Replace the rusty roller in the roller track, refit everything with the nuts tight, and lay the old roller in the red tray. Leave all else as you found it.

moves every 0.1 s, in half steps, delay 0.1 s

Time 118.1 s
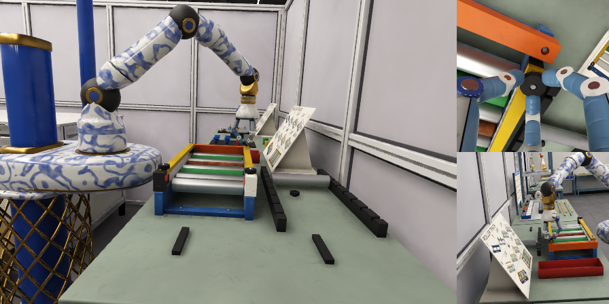C511 R521539522500600499600500495023t500481646i517510645m483510645e465442474

R501498498502382501500
R500498500500384500500
R500498500501384498500
R500498500501384498500e516522470
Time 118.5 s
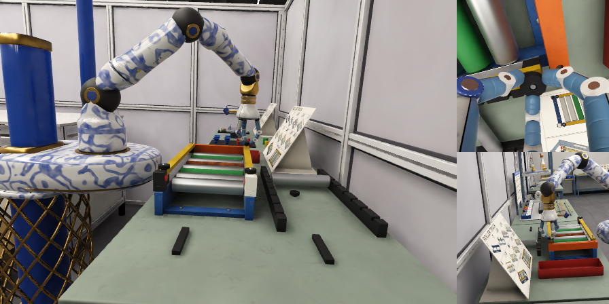C511 R521539522500600500566500575023t500481646i517510645m483510645e469446468

R500498500500382500500
R500498500500384500500t500511495i487492493m514493493
R500498500501384498500
R500498500501384498500e516526476
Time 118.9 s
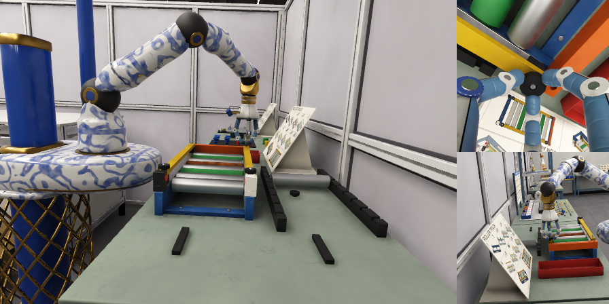C511 R521539522500600500484500599023t500481646i517510645m483510645e472451462

R498498499498382499500t500510495
R498498499498384499500
R498498499501382498500
R498498499501384498500e515530480
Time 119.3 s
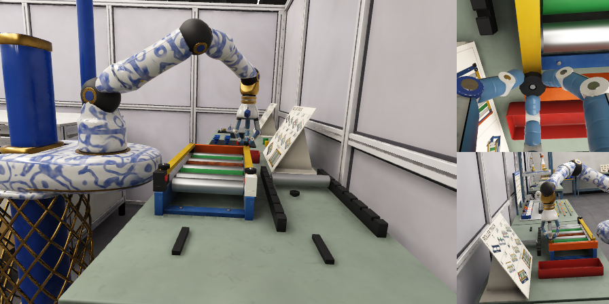C511 R521539522500600499413500550023t500481646i517510645m483510646e476456458

R498498499500382500500t500512495m516492492
R500498500500392500500t500513494i486492492m516492491
R498500499501434498500m517492491
R498498499501476498500
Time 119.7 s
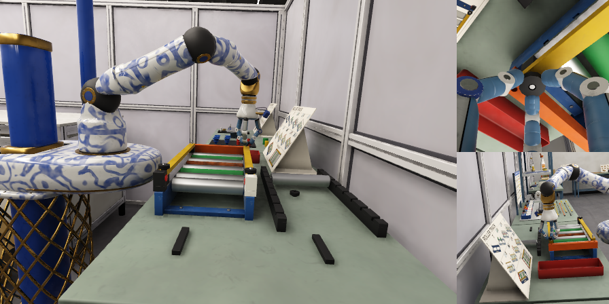C511 R521539522499600500406499466023t500480646i516510645m482509645e478462455

R498498499
hold
Rt500508497i491495496m511495495
R498498499500502500500t500503499i497498499m504498499
Rt500499500i501500500m499500500
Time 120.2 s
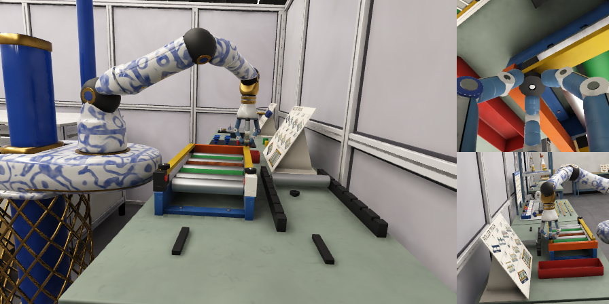C511 R521539522500600500410500456023t500480646i516510645m483509645e479462454

R498500499499504502500i501501500m499501500
R500500500499512502500t500499500i501501500m499501500
R500500500500550500500t500498500i502502500m498502500
R498500499500594500500t500496500i503503500m496502500e493482508
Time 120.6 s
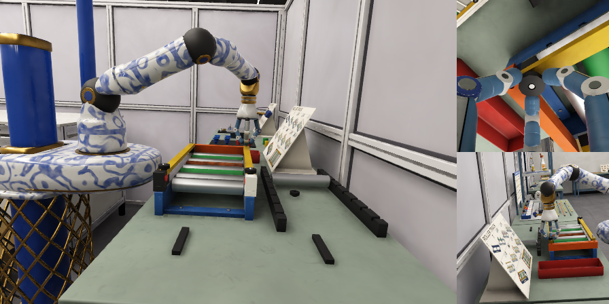C511 R521539522500600500408500460027t500478646i519510646m481510646e478462454

R500498500500612500500
R500498500499616502500i503502500
R500498500499616502500t500498500m498502500
R499498502502616501500i502501500e487476516
